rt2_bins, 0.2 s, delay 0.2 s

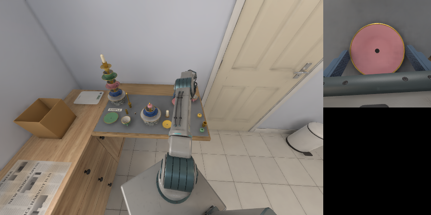R 531 -387 857, -11 48 -87, 97 24 1, 110. Base. Head -31 48. Camera -8 109 1552, 58 -35 -74, -52 -86 0

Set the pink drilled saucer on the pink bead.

0 128 128 128 128 128 128 1 128 128 128 128 128
